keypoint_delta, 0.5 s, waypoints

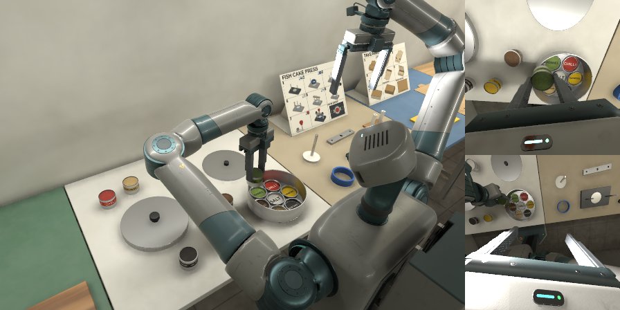R 384 409 880, 0 100 0, 95 0 31, 128. L 121 744 855, 6 100 -8, 68 2 74, 56. Camera 882, 3 61 79, 100 -5 0

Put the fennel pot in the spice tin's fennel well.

R499500500 L523569531490499505516501509
